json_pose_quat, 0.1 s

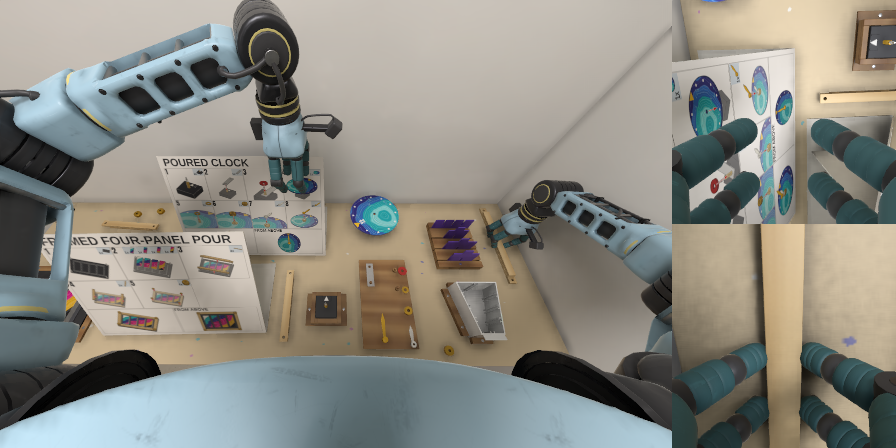R 465 -517 19, 0 0 -100, 2 100 0, 16, tips 19 -16 131, 19 16 131, -19 16 131, -19 -16 131. L 439 81 321, 0 1 -100, -100 4 0, 30, tips 18 23 131, 19 -23 131, -19 -23 131, -19 23 131. Base. Head 0 57. Camera 123 -2 647, 54 0 -84, 0 -100 0
{"right": {"position": [0.465, -0.517, 0.019], "rotation": [0.002, -0.008, -1.000, -0.002], "gripper": 0.016, "thumb": [0.019, -0.016, 0.131], "index": [0.019, 0.016, 0.131], "middle": [-0.019, 0.016, 0.131], "ring": [-0.019, -0.016, 0.131]}, "left": {"position": [0.439, 0.081, 0.321], "rotation": [0.001, -0.694, 0.720, 0.003], "gripper": 0.030, "thumb": [0.018, 0.023, 0.131], "index": [0.019, -0.023, 0.131], "middle": [-0.019, -0.023, 0.131], "ring": [-0.019, 0.023, 0.131]}, "base": [0.000, 0.000, 0.000], "head": [0.001, 1.001]}

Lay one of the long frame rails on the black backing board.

{"right": {"position": [0.465, -0.519, 0.025], "gripper": 0.000, "thumb": [0.019, -0.002, 0.124], "index": [0.019, -0.005, 0.121], "middle": [-0.019, -0.007, 0.120], "ring": [-0.019, 0.006, 0.120]}, "left": {"rotation": [-0.002, -0.603, 0.798, 0.000]}, "head": [0.004, 1.000]}
